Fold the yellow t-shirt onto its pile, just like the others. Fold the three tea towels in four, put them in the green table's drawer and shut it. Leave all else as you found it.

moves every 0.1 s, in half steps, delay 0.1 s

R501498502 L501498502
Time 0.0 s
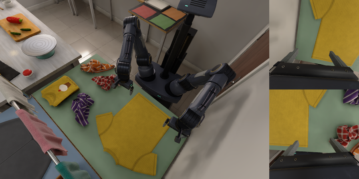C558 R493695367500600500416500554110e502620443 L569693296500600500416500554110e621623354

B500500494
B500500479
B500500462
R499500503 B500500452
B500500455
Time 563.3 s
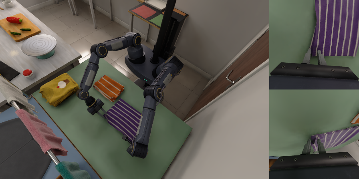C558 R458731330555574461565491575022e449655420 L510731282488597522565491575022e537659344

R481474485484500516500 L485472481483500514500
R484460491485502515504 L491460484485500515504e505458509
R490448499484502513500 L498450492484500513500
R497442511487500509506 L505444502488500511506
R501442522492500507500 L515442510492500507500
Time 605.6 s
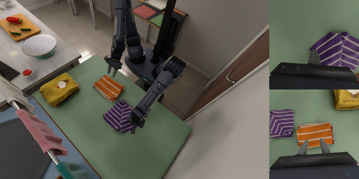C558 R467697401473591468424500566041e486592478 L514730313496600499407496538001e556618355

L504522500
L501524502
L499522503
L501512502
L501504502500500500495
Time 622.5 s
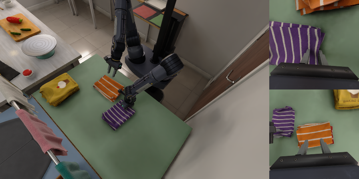C558 R466697401473591468424500566041e486592478 L500735349494600496572507569029e553616359

L497500499
L499500498500500500494
L499500498
L499500498500500500494
L497500499
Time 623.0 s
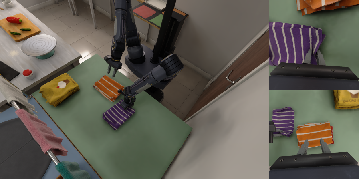C558 R466697401473591468424500566041e486592478 L499735348494600496572507569012e553616359

L497502499500500500496
hold
L499502498
L498502496
L498502496
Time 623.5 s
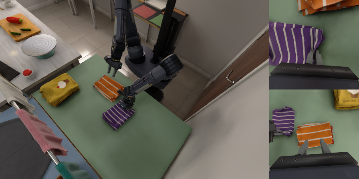C558 R466697401473591468424500566041e486592478 L499735348495600496572507569007e552617359

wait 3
L500500500
L500498500
L500494500
L499484498496500502495
L499472498495500503500
L499466498496500505500
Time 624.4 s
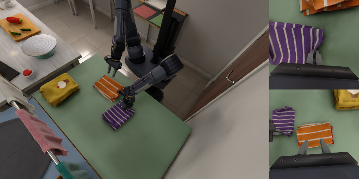C558 R466697401473591468424500566041e486592478 L498732347494600494572509569006e554615360

L500464500496500505500
L500466500496500505500
L497468499496500505500
L499480498
L500490500498500501500
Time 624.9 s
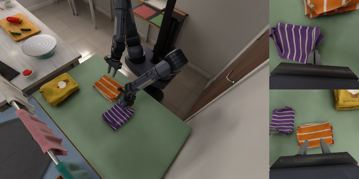C558 R466697401473591468424500566041e486592478 L498725347490599491571514569003e558610363

hold
hold
hold
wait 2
L500494500
R499500498504492503500 L496470493500498500500
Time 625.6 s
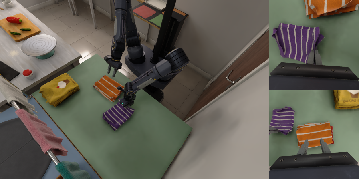C558 R466697401473591468424500566041e486592478 L498724347490599490571514569003e558610363

R496500497506482506500 L491442487500496500500
R495500496507478505500 L488426482500494500500
R495500496507478505497 L489424479500492500500
R494500494509478504500 L491428480500492500500
R496500493510478506500 L495428478502490499500
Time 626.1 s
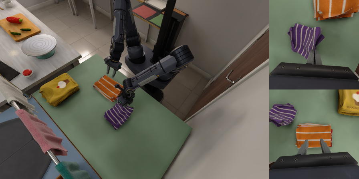C558 R465698399474592469414493551038e484593477 L495707342491599490568514572003e564606366

R494500494508476507500 L497426477504486500500
R495500496507476505500 L500426475504482500500
R495500496507478505500 L503430476504480498500
R496500493507478505500 L503432476504480498500
R494500494507478505500 L507442476504478498500
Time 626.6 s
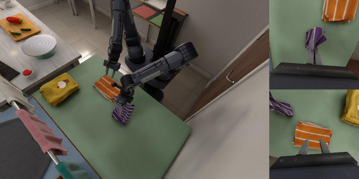C558 R464698397476593471406485532038e483593474 L495689336493599492556510582003e567604368

R495500496509478504500 L512450480504476500500
R495500496509478504500 L516464484504472500500
R496500493507478505497 L520476487504470500500
R495500491507478505500 L524484489502470499500
R496502488508478507500 L525486491502470499500
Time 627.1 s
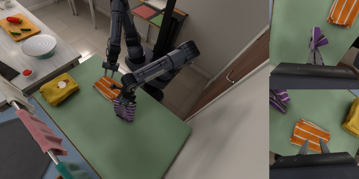C558 R462698395478594473403480511038e481594472 L499681331495600495535507594003e570603369

R497504486507478505500 L525488491502468499500
R497504481507478505500 L527488490504468500500
R498504479506478503500 L525486491503468501500
R500504475506476503500 L527486490503468501500
R499506473505476504500 L525488491502468499500
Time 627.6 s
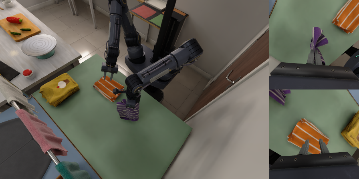C558 R461700389479595475404476488035e479595466 L506677328496600496504504600003e573601370

R498506471505476504500 L525488491504470498500
R499506473506476503500 L526488493504470498500
R497506474507478505500 L526490493503468501500
R499506473507478505500 L528494496503468501500
R499506473505476504500 L528496496502468499500
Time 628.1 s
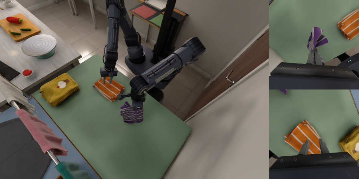C558 R461702383480595477409473469035e476598459 L511676326497600498480502598003e576600372

R499506473505476504500 L529496498502468499500
R497506474506478503500 L527498499502468499500
R499506473507478505500 L528498501502468499500
R498506471506476503500 L527498499502468499500
R499506473506476503500 L527498499502468499500
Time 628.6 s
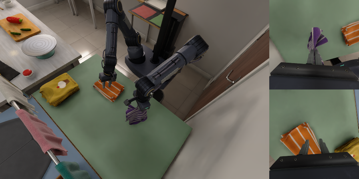C558 R460703375482596478418473449035e473601452 L518675325499600499453500588003e579599374

R497504474505478504500 L527500499502468499500
R499506473506476506500 L528500501502468499500
R497506474507476505500 L530498500500468500500
R497506474506476503500 L529498498500468500500
R498504476505480504500 L525498500502472499500
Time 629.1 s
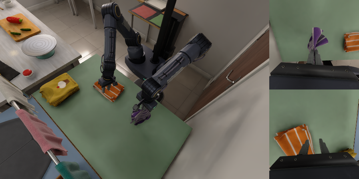C558 R459705368483597480432474431035e470606445 L525676325499600500430500572003e582598376

R499502485502486504500 L516498500502482499500
hold
R500498500500500500500
hold
hold
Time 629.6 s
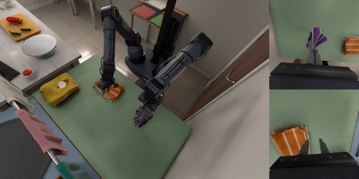C558 R459706366483597481436474427035e470607443 L527676324500600501425499566003e583597376

hold
hold
hold
R500498504 L500498504
R498498505
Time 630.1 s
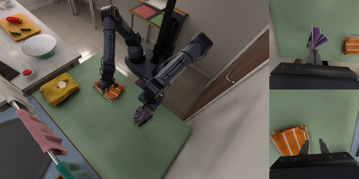C558 R459706366483597481436474427035e470607443 L527676324500600501425499566003e583597376

hold
hold
hold
hold
hold
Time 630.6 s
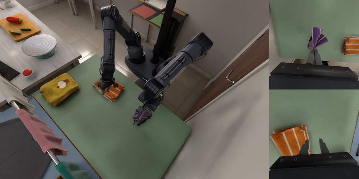C558 R459706366483597481436474427035e470607444 L527676325500600501425499566003e583597377

hold
hold
hold
hold
hold
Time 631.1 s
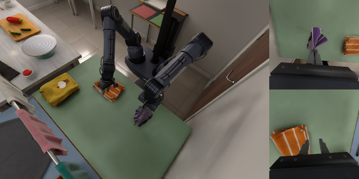C558 R459706366483597481436474427035e470607444 L527676325500600501425499566003e583597377

hold
hold
hold
B495498500
B486495500
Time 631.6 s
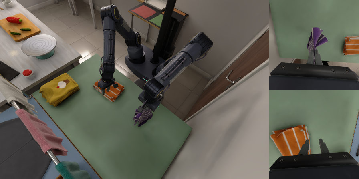C558 R459706366483597481436474427035e470607444 L527676325500600501425499566003e583597377

B475491500
L502494508 B465488500
B455484500
B448482500
B442479500
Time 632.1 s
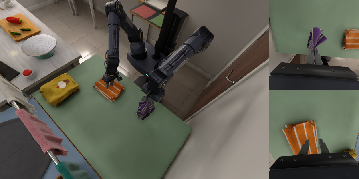C558 R467706385483597481436474427035e477606463 L535676344500600501425499566003e591597396

B438478499
B434477499
B432477500
B433477500
B435477500
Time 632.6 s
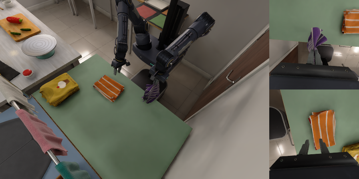C558 R480706418483597481436474427035e490607496 L548675377500600501425499566003e604597429

B440479500
B446481500
B453483499
B462486500
B470490500
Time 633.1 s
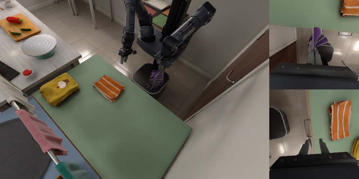C558 R490706445483597480436474428035e501607522 L558675403500600500425499566003e613597454

B481494500
B491497500
hold
hold
hold
